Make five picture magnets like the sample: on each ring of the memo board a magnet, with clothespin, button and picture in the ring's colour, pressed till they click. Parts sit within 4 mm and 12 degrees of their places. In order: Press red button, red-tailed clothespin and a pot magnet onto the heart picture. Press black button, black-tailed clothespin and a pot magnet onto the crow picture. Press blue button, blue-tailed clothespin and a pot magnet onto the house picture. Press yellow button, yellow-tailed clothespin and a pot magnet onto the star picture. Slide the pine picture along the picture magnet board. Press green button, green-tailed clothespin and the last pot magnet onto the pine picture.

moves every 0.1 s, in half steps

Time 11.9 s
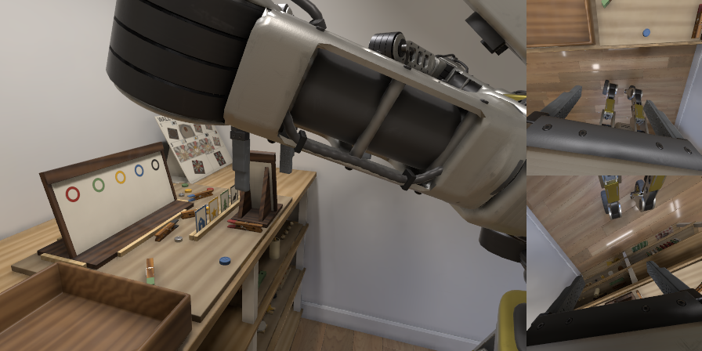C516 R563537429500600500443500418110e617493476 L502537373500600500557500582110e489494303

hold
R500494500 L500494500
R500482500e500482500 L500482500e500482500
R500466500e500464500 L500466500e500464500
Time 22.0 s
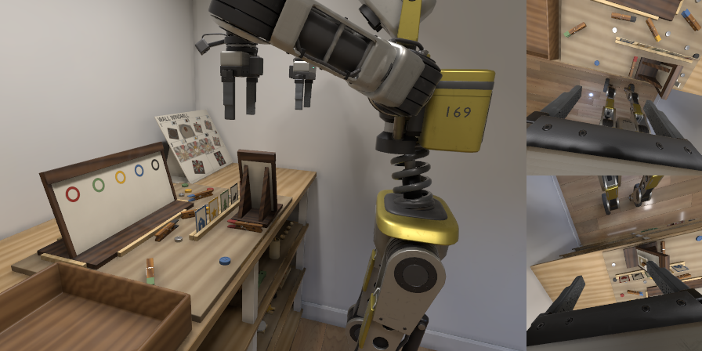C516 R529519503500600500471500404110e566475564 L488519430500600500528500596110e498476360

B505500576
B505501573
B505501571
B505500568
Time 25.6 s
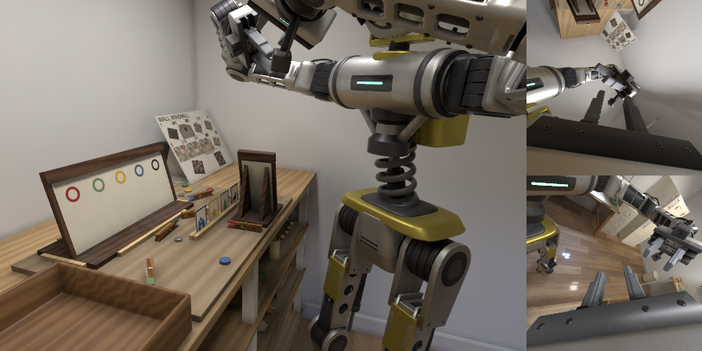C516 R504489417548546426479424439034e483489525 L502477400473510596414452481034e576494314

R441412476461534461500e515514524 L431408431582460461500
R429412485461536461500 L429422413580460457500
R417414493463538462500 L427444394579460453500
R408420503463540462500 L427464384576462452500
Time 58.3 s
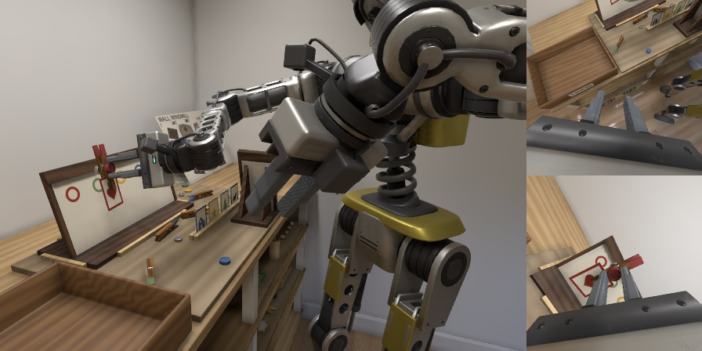C516 R419546419403521515484406530023e474519481 L502535336451578539581523554034e601501311

R443572488500518494500
R446558496500518494500
R455540503501516496500
R474520505
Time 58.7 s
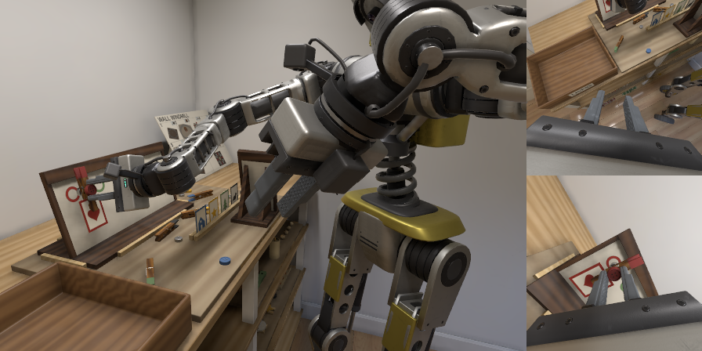C516 R408558418407525528484407532023e477524469 L502535336451578539581523554034e601501311

R492508501499502498500
hold
hold
R494500502500500500509
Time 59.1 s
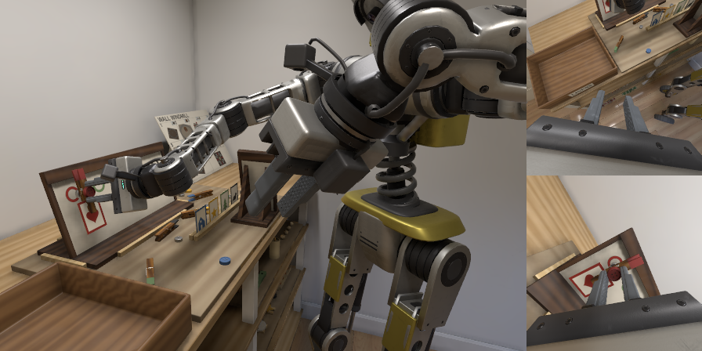C516 R407559418408526529484407532023e477525468 L502535336451578539581523554034e601501311

R489500504
R485502505500502500509
R485504505502502499509
R485504505502500499509
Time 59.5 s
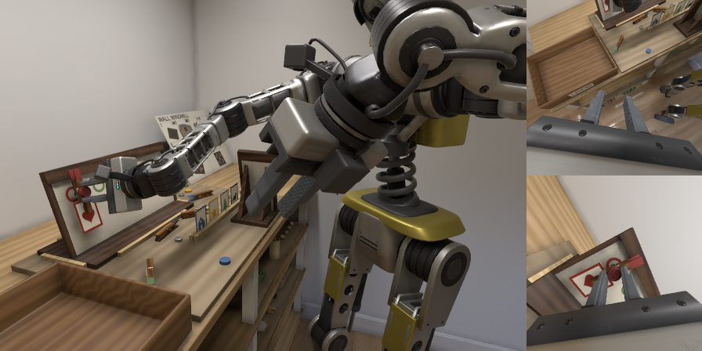C516 R403560419408526530484407532024e477524468 L502535336451578539581523554034e601501311

R489502504500500500509
R491502503
R496502499500500500509
hold
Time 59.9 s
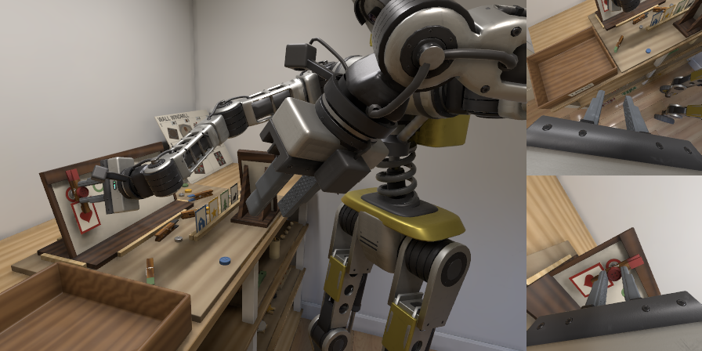C516 R402560420408526530484407532024e478525467 L502535336451578539581523554034e601501311

hold
R500500500
R504498499
hold
R504498499
hold
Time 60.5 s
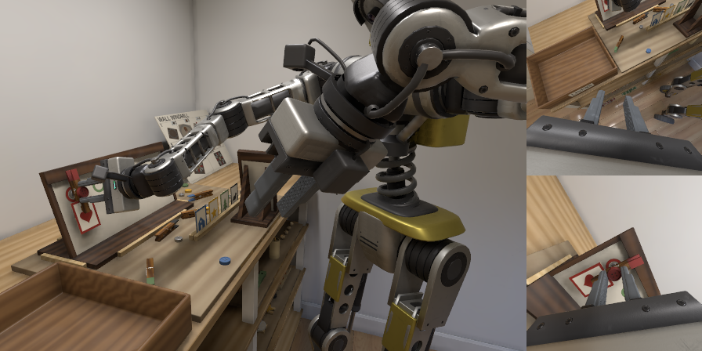C516 R402560420408526530484407532024e477524468 L502535336452578539581523554034e601501311

hold
hold
Re495486493
Re492472490
Re492464488
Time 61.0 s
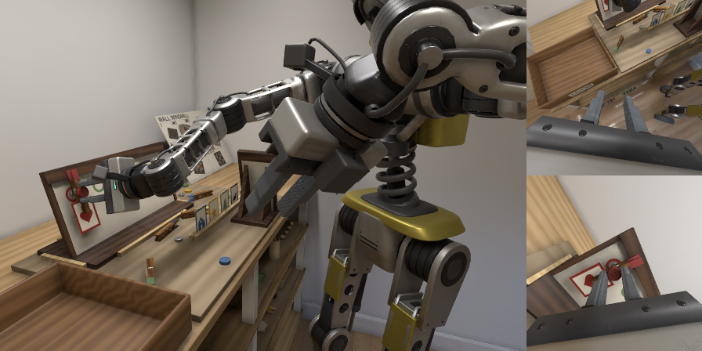C516 R402560420408526530484407532024e477521467 L502535336451578539581523554034e601501311

Re493464486
Re495464485
Re496466482
Re498466482
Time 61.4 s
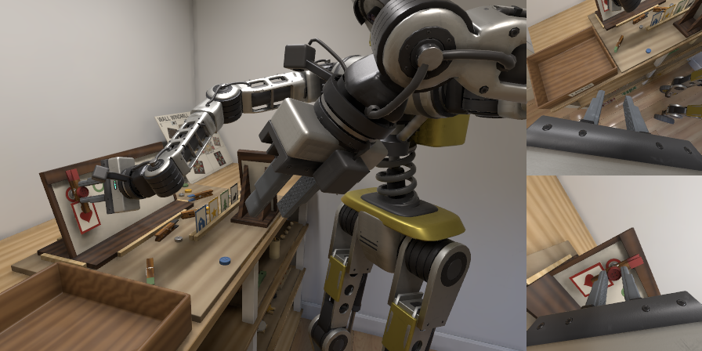C516 R402560419408526530484407532024e476514464 L502535336452578539581523554034e601501311

Re499474485
hold
hold
hold
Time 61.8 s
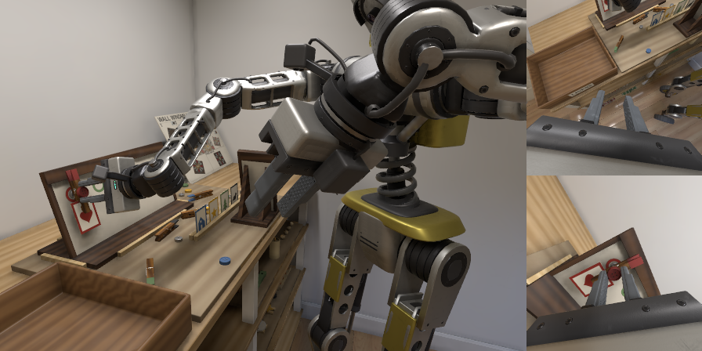C516 R402560419408526530484407532024e475510462 L502535336452578539581523554034e601501311

R502498499501500502510
hold
R502500499500500500500
R500502500
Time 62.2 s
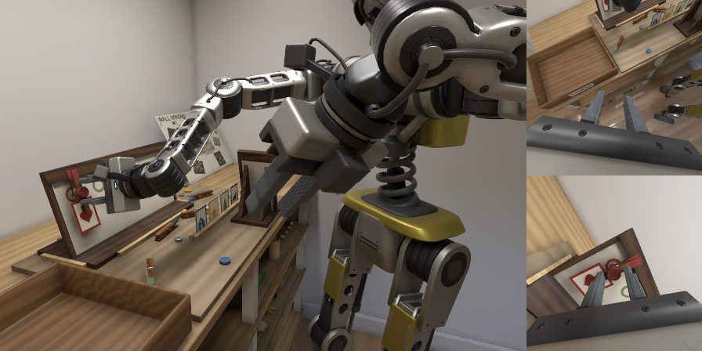C516 R403560419408526530484407532034e475510462 L502535336451578539581523554034e601501311

R509498497
R531492491
R540492499495506498500
R534500518485516495500
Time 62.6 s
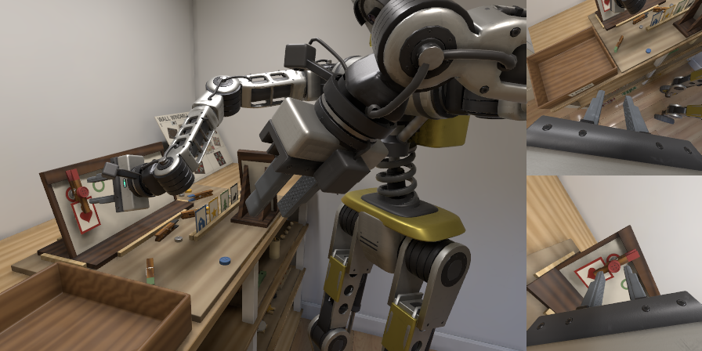C516 R409559419409528532484408535034e475509462 L502535336451578539581523554034e601501311

R533512546476526492500
R545522573469534490500
R553526591464538489500e484498569
R555526597466538489500
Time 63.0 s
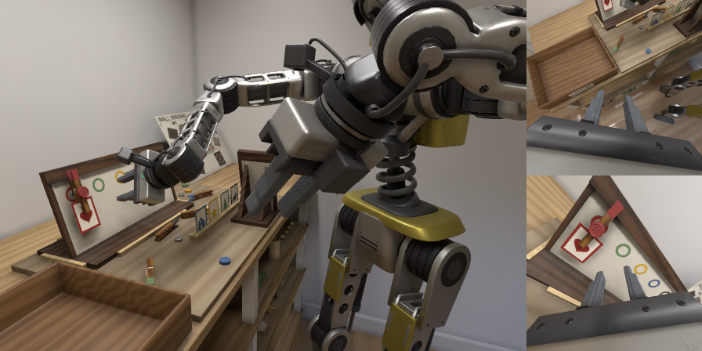C516 R419563435422543544489420559034e472509473 L502535336451578539581523554034e600501311

R555526597469536490500
R555528597469536490500
R557528596469536490500
R559526596471536489500
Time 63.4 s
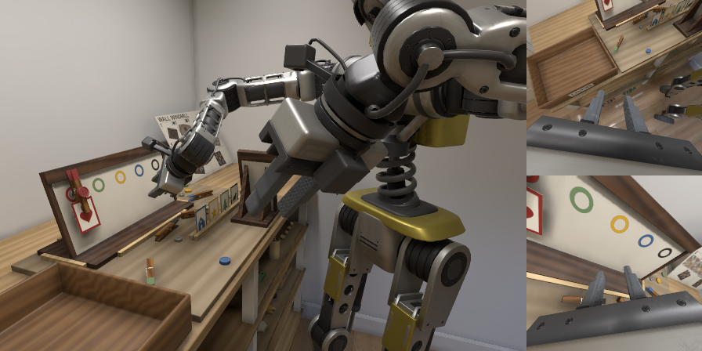C516 R431569455438560551502437577034e472510492 L502535336451578539581523554034e601501311

R559528594471534489500
R558526592471536491500
R558526592471536491500
R560524591473536490500
